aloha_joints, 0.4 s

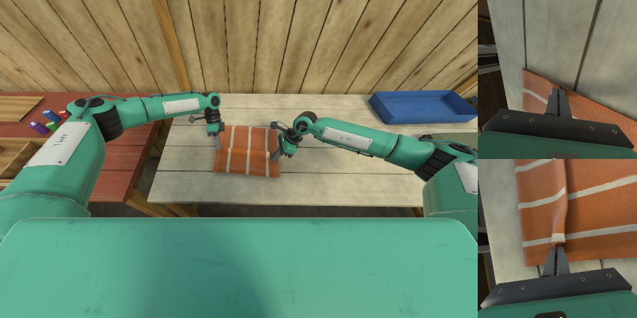R joints 61 48 -82 104 -92 67 -34, 512 -161 828, -13 38 -92, 98 -6 -17, 4. L joints 76 22 -100 71 110 -86 -45, 572 96 828, -50 -11 -86, 87 -5 -49, 3. Torso joints 662. Base. Head 0 58. Camera 125 -1 1438, 53 0 -85, 0 -100 0
[1.333, 0.384, -1.748, 1.240, 1.914, -1.506, -0.791, 0.02, 1.060, 0.835, -1.434, 1.815, -1.613, 1.177, -0.589, 0.03, 0.662, 0.000, 0.000, 0.000, 0.000, 1.011]

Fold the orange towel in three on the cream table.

[1.328, 0.377, -1.747, 1.222, 1.917, -1.513, -0.801, 0.02, 1.060, 0.830, -1.435, 1.805, -1.608, 1.180, -0.595, 0.00, 0.662, 0.000, 0.000, 0.000, -0.001, 1.009]
